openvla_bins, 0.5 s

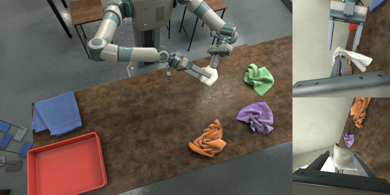R 315 -119 1043, 89 40 23, -22 -6 97, 97. L 354 -136 1054, -40 91 -3, -48 -18 86, 4. Base. Camera 1238, -4 -40 -91

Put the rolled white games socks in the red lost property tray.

158 141 135 128 128 128 194 128 128 128 128 128 128 0 128 128 128
